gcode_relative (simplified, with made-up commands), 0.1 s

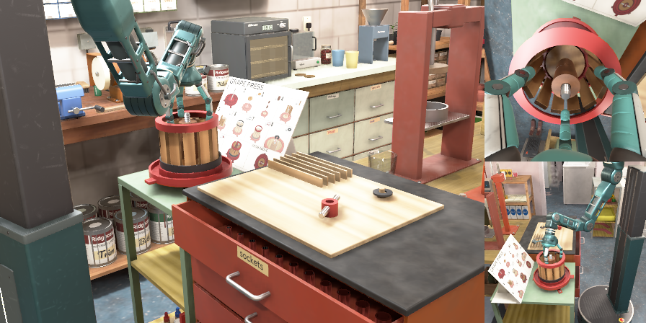R 512 211 120, 0 0 -100, -49 -87 0, 108, tips 0 -63 154, 54 31 157, -54 31 156. Base. Camera -541 -871 481, 73 61 -32, 63 -77 -4

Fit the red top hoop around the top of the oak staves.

G91 G1 X-0.1 Y0.1 Z-1.3 A0.0 B0.0 C0.0 S147.8
